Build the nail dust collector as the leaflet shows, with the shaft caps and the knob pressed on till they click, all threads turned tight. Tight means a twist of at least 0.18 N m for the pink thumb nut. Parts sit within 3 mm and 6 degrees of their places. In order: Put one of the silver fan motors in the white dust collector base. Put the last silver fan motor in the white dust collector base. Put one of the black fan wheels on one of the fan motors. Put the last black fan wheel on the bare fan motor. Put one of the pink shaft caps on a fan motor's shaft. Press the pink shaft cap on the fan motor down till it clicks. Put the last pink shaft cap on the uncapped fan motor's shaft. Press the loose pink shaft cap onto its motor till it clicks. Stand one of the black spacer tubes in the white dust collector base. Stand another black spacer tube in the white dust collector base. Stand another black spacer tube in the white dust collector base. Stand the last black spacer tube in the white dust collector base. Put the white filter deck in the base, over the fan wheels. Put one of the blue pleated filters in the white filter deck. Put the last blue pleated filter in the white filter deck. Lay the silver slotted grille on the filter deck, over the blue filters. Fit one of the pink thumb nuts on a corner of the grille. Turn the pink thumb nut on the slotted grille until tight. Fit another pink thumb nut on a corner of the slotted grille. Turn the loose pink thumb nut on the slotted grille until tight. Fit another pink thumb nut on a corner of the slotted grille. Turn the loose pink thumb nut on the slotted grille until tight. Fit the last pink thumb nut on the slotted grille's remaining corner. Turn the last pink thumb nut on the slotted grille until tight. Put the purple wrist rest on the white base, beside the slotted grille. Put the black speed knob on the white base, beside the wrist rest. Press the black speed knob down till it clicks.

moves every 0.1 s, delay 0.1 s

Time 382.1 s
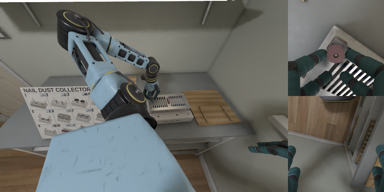C549 R586576253500600500470500595112t519434631i519566631m481566631r481434631e586532177 L511619352505600493578500563028t519522631i519478631m481484630r481516630e445525337 E572549

Li500497500
Lm500495501r500505501
hold
Li500501500
hold
Lr500501500
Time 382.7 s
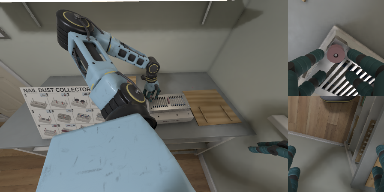C549 R586576253500600500470500595112t519434631i519566631m481566631r481434631e586532177 L511619352505600493578500563031t519524632i519476631m481477631r481523631e445525337 E572549

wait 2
L502500501500477500500
L504500505500453500500
L504499508500434500500
L503499509500428500500
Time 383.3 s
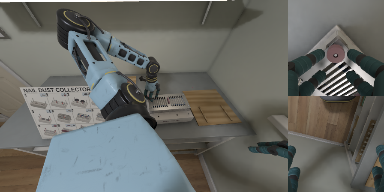C549 R586576253500600500470500595112t519434631i519566631m481566631r481434631e586532177 L512619354507600495555500583031t519524632i519476631m481476631r481524631e446524337 E572549

L501499509500426500500
L499499510500425500500
L496499509501425500500
L494499509501425500500
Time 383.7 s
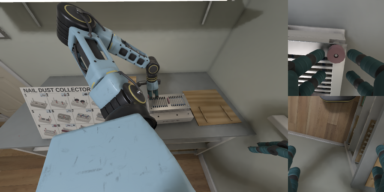C549 R586576253500600500470500595112t519434631i519566631m481566631r481434631e586532177 L513619357508600502474500597031t519524632i519476631m481476631r481524631e447522337 E572549

L492499507501425499500
L491500506500425499500
L490499504500425499500
L489499502500425500500
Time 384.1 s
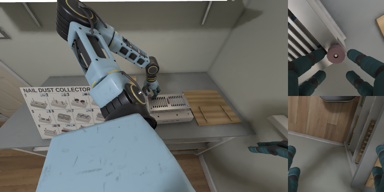C549 R586576253500600500470500595112t519434631i519566631m481566631r481434631e586532177 L510619360504600508410500544031t519524632i519476631m481476631r481524631e450518336 E572549

L488499499500425500500
L489499497500425500500
L489499494500425500500
L490499492500425500500
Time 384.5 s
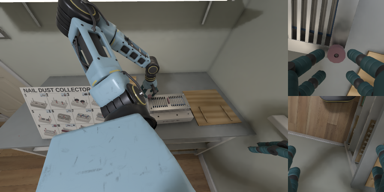C549 R586576253500600500470500595112t519434631i519566631m481566631r481434631e586532177 L507619360497600508408500460031t519524632i519476631m481476631r481524631e452516336 E572549

L492500491501426500500
L494499489501426500500
L496499488500425500500
L498499488500425500500
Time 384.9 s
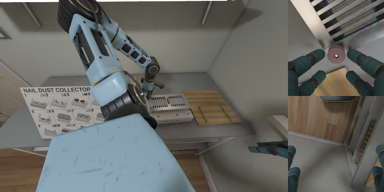C549 R586576253500600500470500595112t519434631i519566631m481566631r481434631e586532177 L504619357492600502480500402031t519524632i519476631m481476631r481524631e455513336 E572549

L501499488500425500500
L503499488500425500500
L505500489500425500500
L506500491500426500500
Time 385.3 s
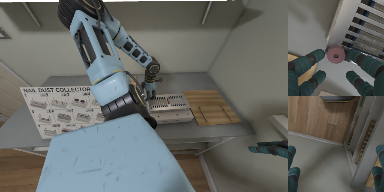C549 R586576253500600500470500595112t519434631i519566631m481566631r481434631e586532177 L505619354493600496552500415031t519524632i519476631m481476631r481524631e457511336 E572549

L508499493500426500500
L509499495500429500500t500494500i500506500m500505500r500495500
L507499496500449500500
L504499498500472500500t500494500i500506500m500505500r500495500
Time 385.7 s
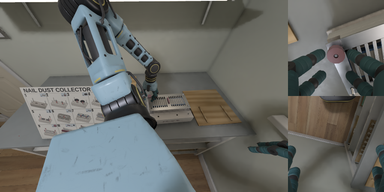C549 R586576253500600500470500595112t519434631i519566631m481566631r481434631e586532177 L507619352498600491598500481027t519521632i519478632m481478631r481522631e460509335 E572549

Lt500498499i500502499m500501500r500499500
Lt500495498i500508497m500507498r500494498
Lt500491497i500514495m500512496r500489496
Lt500490496i500516494m500514495r500486495
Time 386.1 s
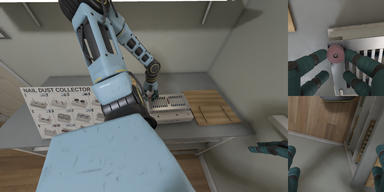C549 R586576253500600500470500595112t519434631i519566631m481566631r481434631e586532177 L508619351499600491600500496020t519518631i519481631m481485630r481516630e461508335 E572549

Lt500490496i500516494
Lt500491497i500514495m500504498r500495498
Lt500493498i500512496m500499501r500501501
Lt500494498i500510496m500497501r500503501
Lt500495498i500509497m500496501r500505501
Lt500496499i500508498m500495502r500505502
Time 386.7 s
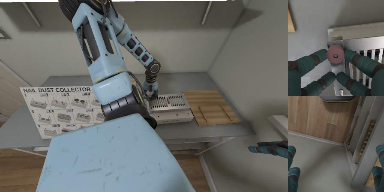C549 R586576253500600500470500595112t519434631i519566631m481566631r481434631e586532177 L508619351499600491600500496019t519517631i519482631m481492628r481509628e461508335 E572549

Li500507498m500496501
Lt500494498i500510497m500499500r500500501
L499499498i500511496m500502499r500498499
Lt500492498i500512496m500504499r500496499
Lr500497499
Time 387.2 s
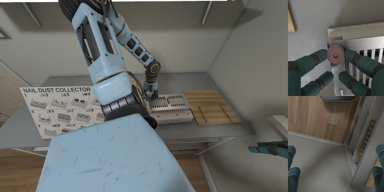C549 R586576253500600500470500595112t519434631i519566631m481566631r481434631e586532177 L508619351499600491600500496019t519517631i519482631m481489628r481511629e461508335 E572549

hold
Lt500494498i500510497m500499500r500501500
Lt500495498i500508498m500497501r500503501
Lt500496499i500506499m500495502r500505502
L497498499500512500500t500497499i500505499m500494502r500506502
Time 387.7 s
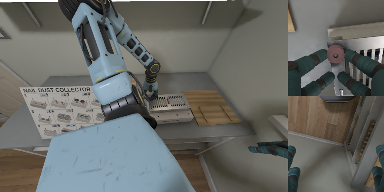C549 R586576253500600500470500595112t519434631i519566631m481566631r481434631e586532177 L508619351499600491600500496020t519517631i519481631m481490628r481511628e461508335 E572549

L494499499500535500500m500496501r500504501
L491499501500556500500
L490499503500569500500t500496499i500507498m500501500r500499500
L490499506500574500500t500494498i500509497m500503499r500497499
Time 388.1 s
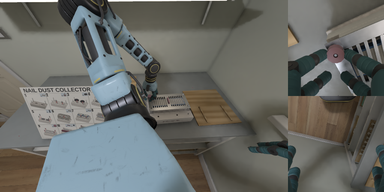C549 R586576253500600500470500595112t519434631i519566631m481566631r481434631e586532177 L506619352496600492590500457020t519518631i519481631m481486630r481515630e459509335 E572549

L492499507500575500500t500493498i500511497m500505499r500495499
L494499509500575500500m500503499
L496499510500575500500t499494498i500509497r500499499
L499499510500575500500t499495498i500507497m500498500r500502500
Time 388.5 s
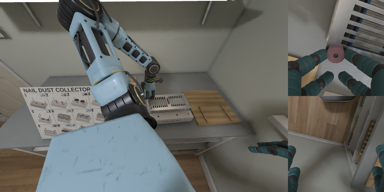C549 R586576253500600500470500595112t519434631i519566631m481566631r481434631e586532177 L504619355491600497526500404019t519517631i519482632m481489629r481511629e455513336 E572549

L501499510500575500500t499496499i500506498m500497501r500504501
L503499509500575500500t500497499i500505498m500496501r500504501
L505499508500575500500t500495499i500507498m500499501r500501501
L507499507500575500500t500494498i500509497m500502499r500498499
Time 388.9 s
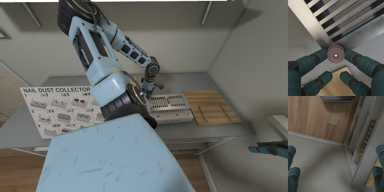C549 R586576253500600500470500595112t519434631i519566631m481566631r481434631e586532177 L505619359493600505436500423020t519518631i519481631m481486629r481514630e452516336 E572549

L509499505500575500500t500493498i500510497m500504499r500496499
L510499503501575500500m500503499r500497499
L511499500501575500500t500494498i500509497m500501500r500499500
L511499498500576500500t500495498i500508497m500499500r500501500
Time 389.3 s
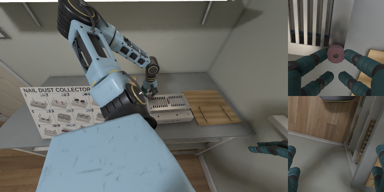C549 R586576253500600500470500595112t519434631i519566631m481566631r481434631e586532177 L508619360499600509401500488019t519517631i519482631m481489629r481511629e451517337 E572549

L510499495500576500500t500496499i500507498m500497501r500502501
L509499493500575500500i500506498r500503501
L508499491500575500500r500502501
L506499490500575500500t500495499i500507498m500499500r500501500
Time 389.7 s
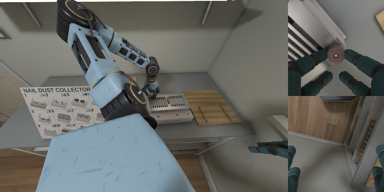C549 R586576253500600500470500595112t519434631i519566631m481566631r481434631e586532177 L511619359506600507426500568020t519518631i519482631m481487629r481513629e449519336 E572549

L504499489500575500500
L502499488500575500500
L499499487500576500500
L497500487500576500500
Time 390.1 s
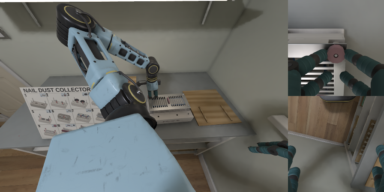C549 R586576253500600500470500595112t519434631i519566631m481566631r481434631e586532177 L513619355508600499514500599020t519518632i519482631m481487629r481514629e447523337 E572549

L495500488500576500500
L494500491500562500500t500498499i500503499
L496499494500539500500t499500500i500499500
L497499497500518500500t500502500i500498500m500498500r500502500
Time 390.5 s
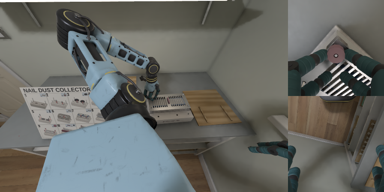C549 R586576253500600500470500595112t519434631i519566631m481566631r481434631e586532177 L512619353506600494573500568020t519518631i519481631m481487629r481514629e445525337 E572549

L499499498t500504500i500496500m500495500r500505500
Lt500506500i500494500m500493501r500507501
Li500496500m500493501r500507501
Lm500494501r500506501
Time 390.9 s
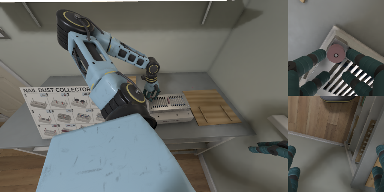C549 R586576253500600500470500595112t519434631i519566631m481566631r481434631e586532177 L511619352505600493579500561030t519523632i519477631m481482630r481518630e445525337 E572549

Lt500500499
Lm500497501r500503501
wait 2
L502499501500478500500
L504499504500456500500
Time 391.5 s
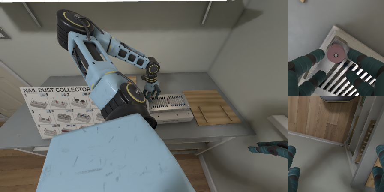C549 R586576253500600500470500595112t519434631i519566631m481566631r481434631e586532177 L511619352505600493579500561032t519524631i519476631m481477631r481524631e445525337 E572549

L504499507500439500500
L503499508500433500500
L502499509500431499500
L500499509500430499500
